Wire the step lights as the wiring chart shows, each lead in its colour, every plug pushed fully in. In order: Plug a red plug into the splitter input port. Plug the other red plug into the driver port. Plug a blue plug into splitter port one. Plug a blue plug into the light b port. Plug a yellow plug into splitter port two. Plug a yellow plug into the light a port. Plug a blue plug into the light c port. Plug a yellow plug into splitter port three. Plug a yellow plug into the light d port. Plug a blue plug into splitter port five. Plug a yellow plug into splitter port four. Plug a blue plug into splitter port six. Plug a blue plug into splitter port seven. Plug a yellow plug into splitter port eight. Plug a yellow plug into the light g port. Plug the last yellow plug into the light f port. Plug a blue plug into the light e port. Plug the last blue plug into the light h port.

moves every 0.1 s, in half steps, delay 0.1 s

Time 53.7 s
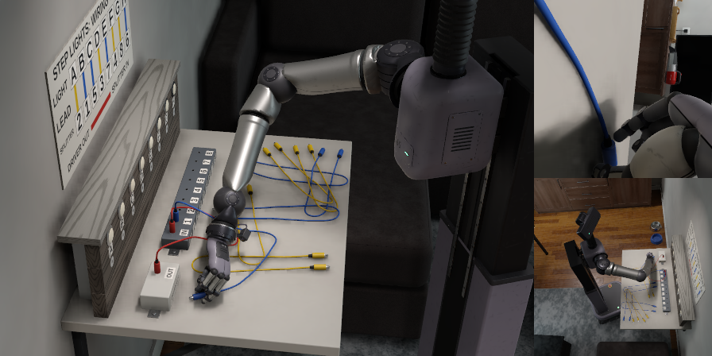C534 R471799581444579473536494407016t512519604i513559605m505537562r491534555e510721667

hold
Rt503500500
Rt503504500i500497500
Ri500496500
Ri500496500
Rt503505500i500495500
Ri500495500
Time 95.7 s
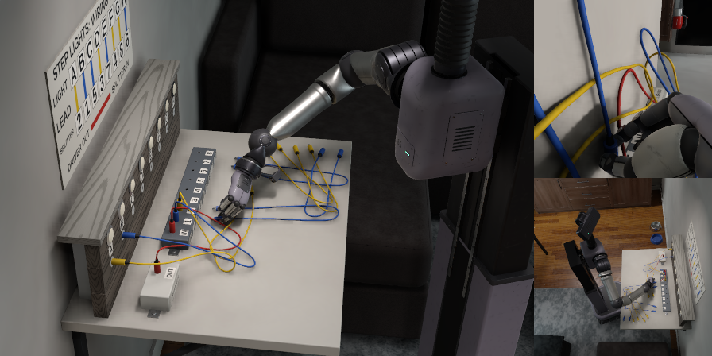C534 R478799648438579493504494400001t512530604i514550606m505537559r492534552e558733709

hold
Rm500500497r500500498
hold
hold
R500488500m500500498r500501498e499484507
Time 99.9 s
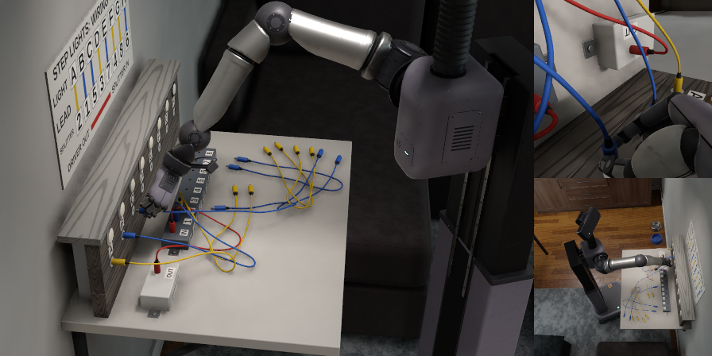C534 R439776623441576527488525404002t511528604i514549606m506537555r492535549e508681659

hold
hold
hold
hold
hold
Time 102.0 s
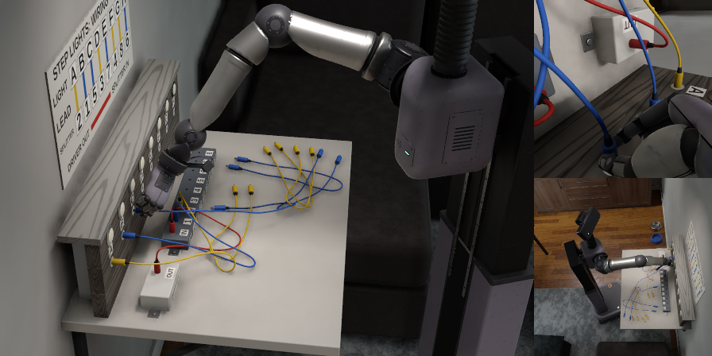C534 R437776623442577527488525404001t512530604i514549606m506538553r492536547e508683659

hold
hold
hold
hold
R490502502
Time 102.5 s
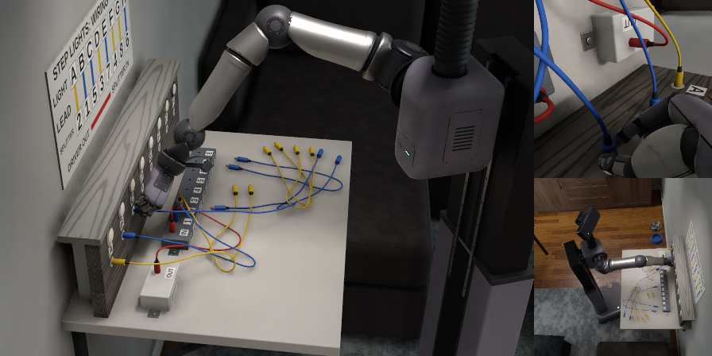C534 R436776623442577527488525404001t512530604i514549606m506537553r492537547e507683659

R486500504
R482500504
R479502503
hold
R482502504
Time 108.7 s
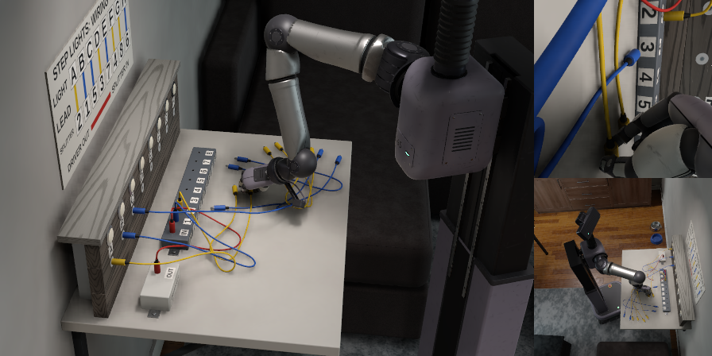C534 R495799675488579560401494488002t510529605i513552607m506536562r492534555e513698682

Rt503508496i502487495m500500498r500500499
Rt504512495i503483493m500500497r500500497
Rt503512496i503484494
Rm500500497
Rm500500497r500500498
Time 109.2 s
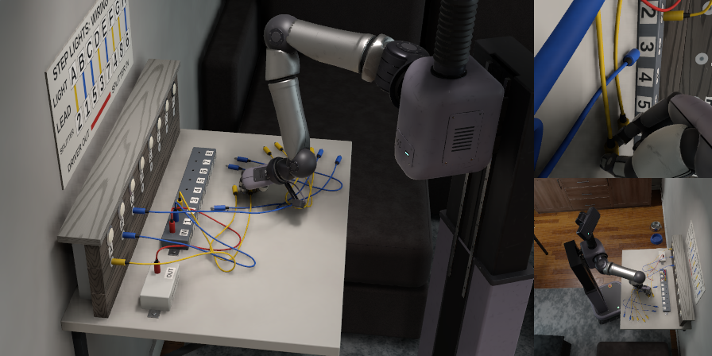C534 R495799675488579560401494488001t511530604i513551606m506536559r492534552e513698682

hold
Rm500500497r500500498
hold
R505504502m500500497r500500498
R505486502
R503462501497502497500
R492428497488506497500t502510497i502487496m500501499r500501499e538418542
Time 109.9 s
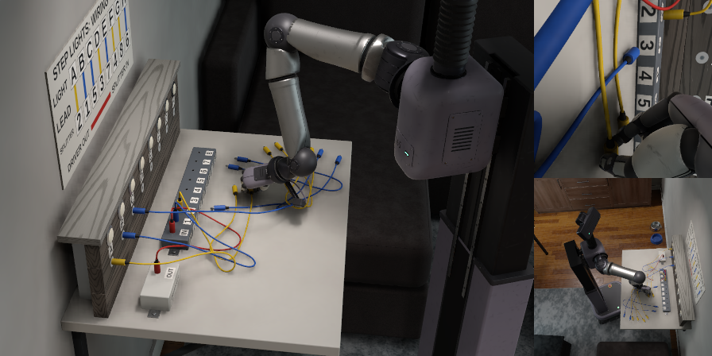C534 R495798676488579560401494488001t511530604i514550606m506537554r492534549e513698682

R482406495476514495500t501507498i501491497e563396558
R465404489456524495500t501508498i501490497r500501499
R449414483437534497500t501510497i501488496r500501499
R433430477424540501500t502512496i502488496
R423446473420542507500t501509497i501492497
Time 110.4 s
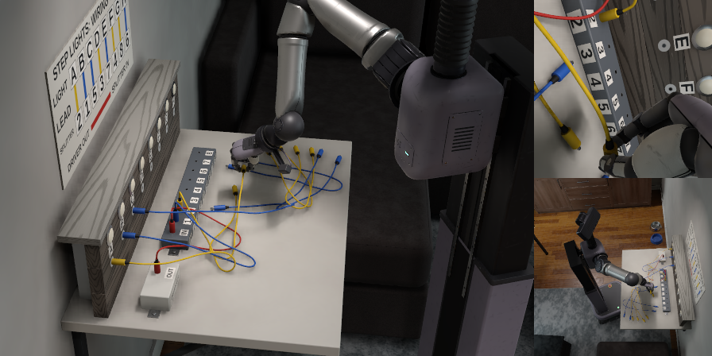C534 R489780674498593537400496505002t511529605i513549606m506537553r492535547e525679693

R417462471418542512500t502507498i501493498m500500501r500500501e565512559
R416476474419544518500i501492498m500500502
R419486475418544523500t502509497i501491497
R425498474421542528500t502510497i502489496
R430508476428540534500t502511497i502488496m500500499
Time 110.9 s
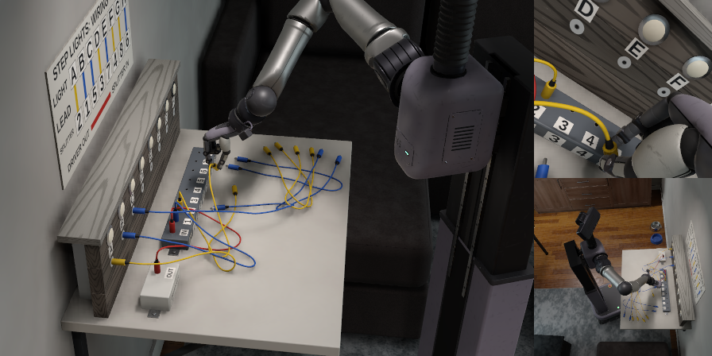C534 R472774666491597479407499538002t511529605i513549606m506537555r492536548e539683706

R437518482435540535500t502513496i502488496r500500499
R445530489442538537500t502514496i502487496e484554498
R453544488448534536500m500500499r500501499
R466554482457526532500t502513496
R480556480469516524500i501486495
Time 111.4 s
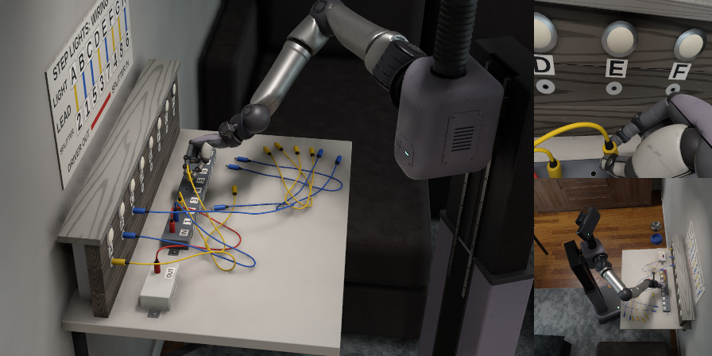C534 R458778662458574447421500562001t510530605i515549606m506537553r492536547e540699709

R491544484480508515500
R499528492t503509497i500490496
Rt503506499i500493498m500500501r500499501
Ri501493498
Rt503508498m500500502r500499502
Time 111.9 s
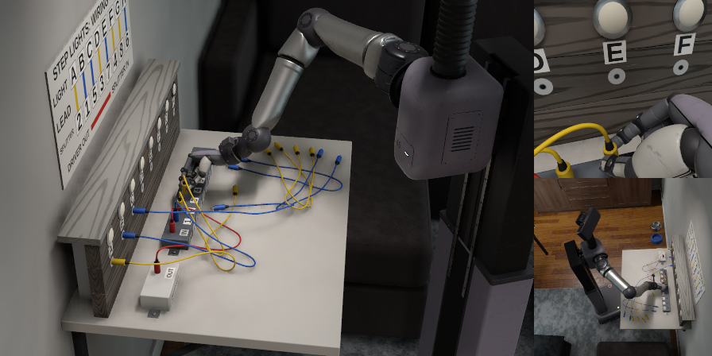C534 R456784660450563441425501566002t510529605i513549606m506537553r492536548e532704704

hold
R501502497
hold
R501502497
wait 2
R498502495
R494500492
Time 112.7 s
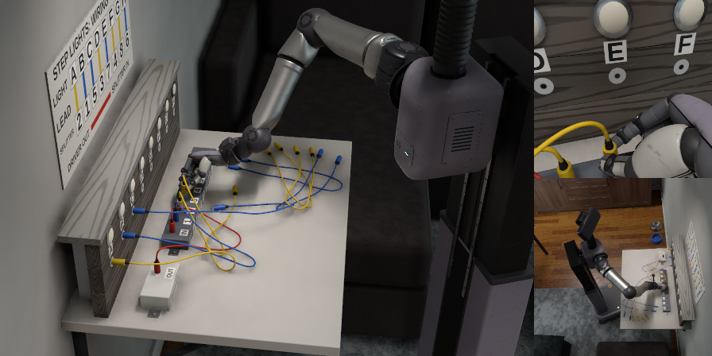C534 R456784660450563441425501566002t511529605i513550606m506537555r492535549e532704704

R492504492
R496508495
R499512498
R500514500
R500514500
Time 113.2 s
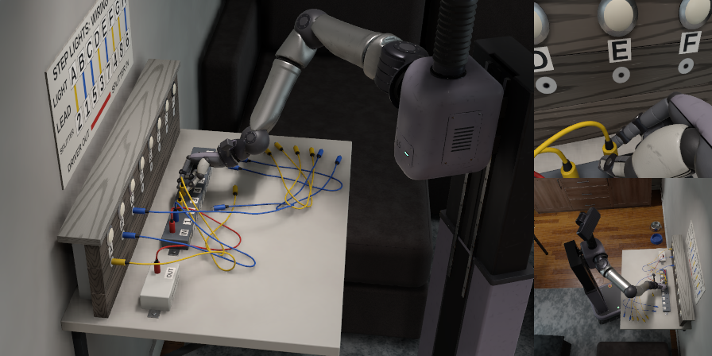C534 R455785659450564441425501566002t511529605i513550606m506537555r492535549e531704703

R502510499
R502508499
R503506501
hold
hold
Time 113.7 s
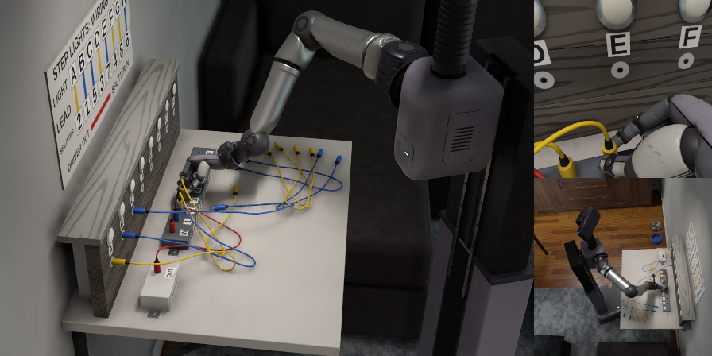C534 R455787659450563441425501566002t511529605i513550606m506537555r492535549e530705702

Rt501508497m500500501
Rt501510497i501491497
Rt501511497i501490497m500500499r500500499
Rt502512496i502489496
R501504497t502519493i503482493
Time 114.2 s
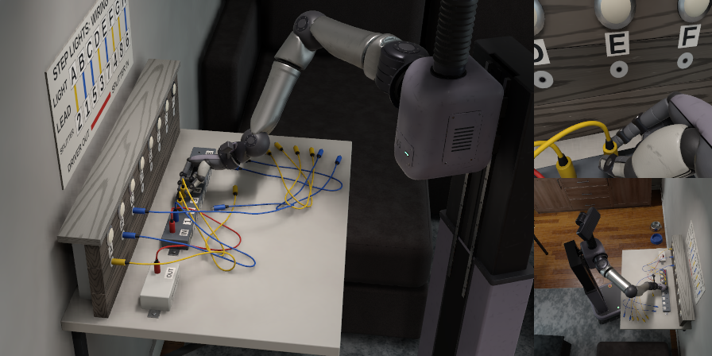C534 R456787659450563441425501566002t511529605i513549606m506537556r492535549e530705702

R501506497t504527487i505474487
R503508497m500500499r500501499
R503510497t505529486i506472485
R501512497i506471485
R501514497t505528487m499500499
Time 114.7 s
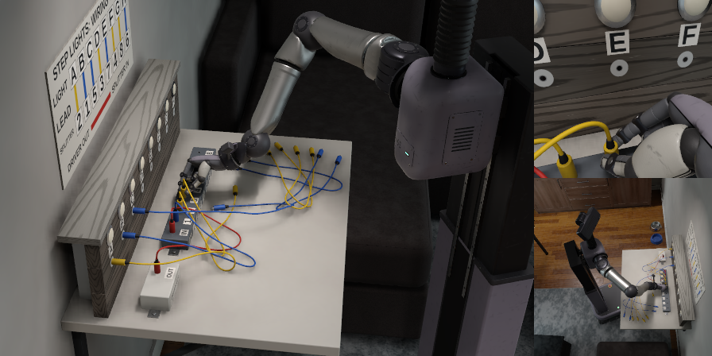C534 R456787659449563441425501566000t511531604i514549606m506538554r492536548e530705702

R501514497
hold
hold
hold
R501514497
R503516497
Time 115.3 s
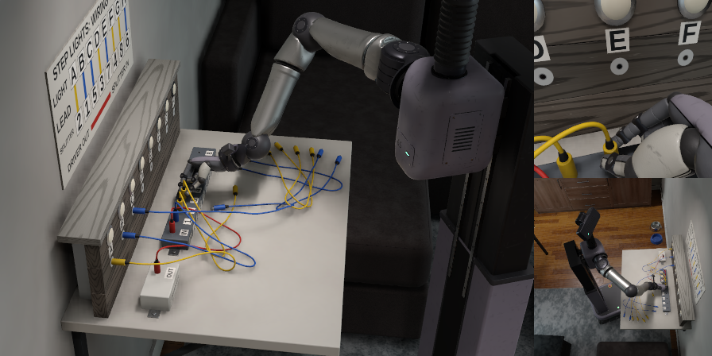C534 R456788659449563441425500566000t511530604i513549606m505538553r492536547e529705702

R503520497
R503524497501500497500
hold
hold
hold
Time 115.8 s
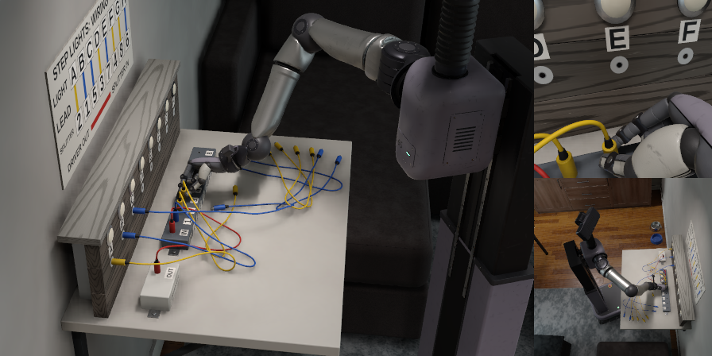C534 R456788659448563442425500566000t512530604i514549606m505538553r492536547e529706701

R502522499
hold
R500522500
R500522500
hold
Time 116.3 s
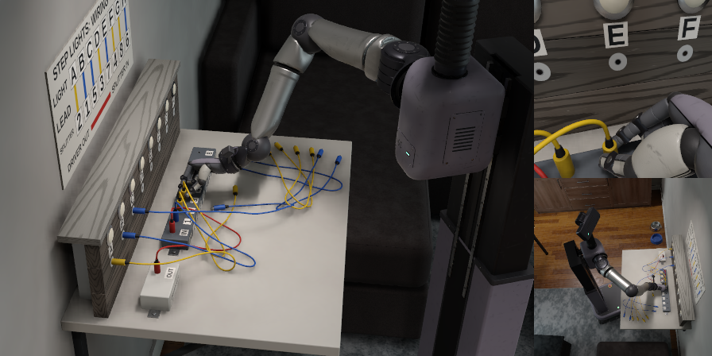C534 R456789659449563442425500566000t512530604i514549606m505538553r492536547e528706701

hold
R501512497t502522491i504477490
R501506497t501508498i501492498
R501504497t500499500i500501500
R504502500t500498500i500502500
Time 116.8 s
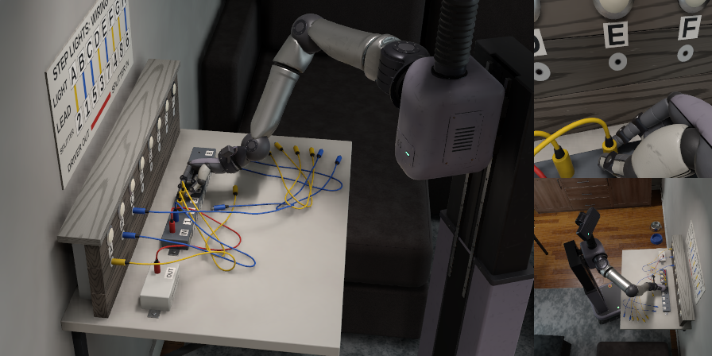C534 R456789660449563442425500566002t513530605i513550606m505538553r492536547e528706701

R514494511t500497499i500503499
R527480525t500496499i500503499
R542454541t500491500i499508499m500500502r500499503
R557430549500502500500i499507500m500499506r500498505
R572412540500502500500t500495501i499504500m500499504r500498506e683526579
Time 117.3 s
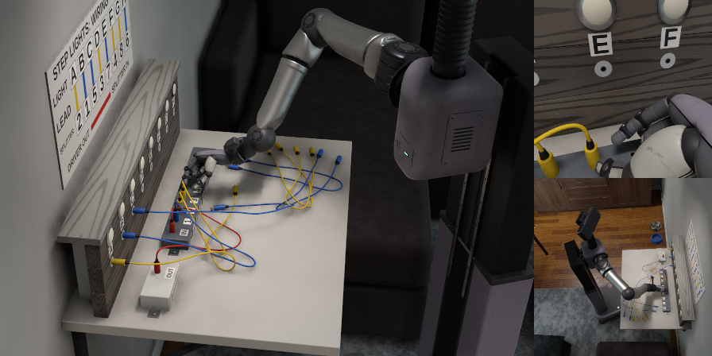C534 R460785665450564442425501566012t513523604i513557605m505537554r492536549e535704706

R581406525504500498500e694540559
R577424516517490488500m500499503r500500503
R566452517535478476500r500500502
R553480516553468466500m500499503
R543498514564460461500m500500502
